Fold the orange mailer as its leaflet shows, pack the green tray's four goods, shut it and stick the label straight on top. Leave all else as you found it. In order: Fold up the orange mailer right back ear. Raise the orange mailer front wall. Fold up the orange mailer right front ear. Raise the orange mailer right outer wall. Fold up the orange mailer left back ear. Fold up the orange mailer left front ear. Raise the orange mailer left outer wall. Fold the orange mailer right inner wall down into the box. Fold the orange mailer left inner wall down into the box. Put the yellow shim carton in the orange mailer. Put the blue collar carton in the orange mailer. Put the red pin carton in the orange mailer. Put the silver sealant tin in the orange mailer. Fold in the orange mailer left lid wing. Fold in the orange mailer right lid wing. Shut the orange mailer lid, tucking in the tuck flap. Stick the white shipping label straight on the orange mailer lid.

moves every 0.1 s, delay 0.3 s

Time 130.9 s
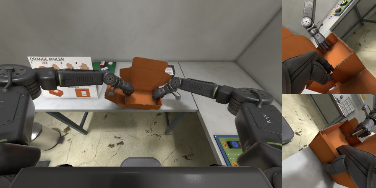C552 R529641352497598521401501484006t517535604i520552604m503555606r490546599l479542588e594569295 L481623348499600509401500483011t511475604i520453606m505452604r492465548l482466544e407549301 E500552

L514551490t505516498m500493500r500500502l501500501e521531506
L506539494l501500501
Rt500530482i497483493r501491495l502494496 L502525497t504502499i499500500r500500502
L500516498t505498501l500500501
R499499500500501501500 L499512498t505496501l500500501
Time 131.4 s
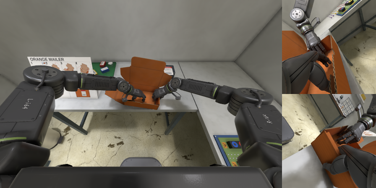C552 R528642351497598521401501484005t519536603i520553604m503555606r490544598l480540587e594569295 L494640342500600500402500478061t513503603i521429605m505430605r492466554l482467548e418558306 E500552

R499501500 L498510498t501492502r500501501
R499503500 Lt500492501
R500505500 Lt500492501
R500506500 Lt501494501i500502500m500501500
Lt502477499i500510499m500509499r500500498l500500499
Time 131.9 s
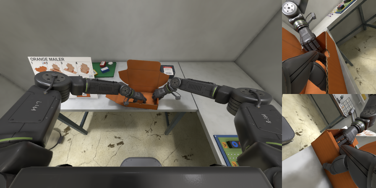C552 R529642352498598520401501484005t519536604i518552604m503555606r489544598l478540587e593570296 L495644343501600500402501478058t512500603i520430605m505430605r492466556l482467550e419561306 E500552

R500506500 Lt504462494i499518498m500517497l500500498
Lt504457491i499520497m500517496r500500497l501500498
Lt504465492i499511498m500507498l501499498
Lt501505501i501490502m500489503r500500502l500500502
Lt500530505i502479503m500483504r500500502l500500501
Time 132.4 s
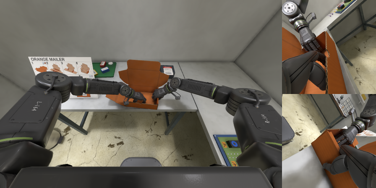C552 R529643353498598520401501484005t518536604i518552604m503555606r489544598l478540587e593570297 L495644343500600500402500478036t511489604i519440604m505441603r492466554l482467548e420561307 E500552

Lt499537504i502473504m501481504
Lt499535502i502474502m501484503l500500501
Lt499531499i501481500m501489501
Lt500527498i500491499m500492501
L496510499t499523497i499506500
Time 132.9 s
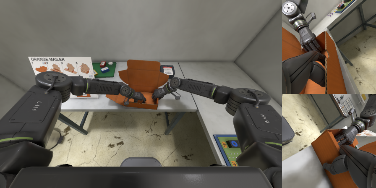C552 R528643353498598520401501484005t518536604i518552604m503555606r489544598l478540587e593570297 L495644344500600500402501478031t514479603i520436604m505434604r492467555l482467549e420561307 E500552

Rt500518492i499491497r501495497l502497498 Li499510501
Rt500502500i500499500r500499500l500499500 Lt502505499i500510501m500497503
Rt500499500i500501500m500501500r500501500l500501500 Lt504499500i500510501
Rt500499499i500502500m500502500r500502500l499502500 Lt504495501i500511501m499498503
R501500500t499499499i500502500m500503500r500503500 Lt504492500i499510500
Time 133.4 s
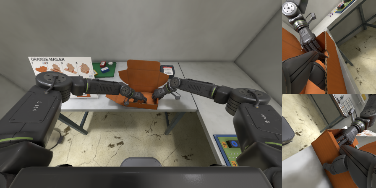C552 R528642353498598520401501484005t518535604i518552604m503555606r489544598l478540587e593570296 L495645344501600501402501478072t510509603i520421605m506426604r492467555l482467550e420561307 E500552

R501491500t499499499i500503500m500504500r500503500l499502500 Lt504490501i499510500
R501479500t497487500i500510501m500507500r500511502l499511502 Lt505490500m499499502
R500465500t495481500i500516500m500509499r500517503l500524503 Lt504490500i499507499
R500457499500501500500t495485500i500516500m500506499r501517503l501522503 Lm499500502
R501454499499502500500i500512500m500501500r501509502l500513502e510476499 Lt503494500i500504500m498501502
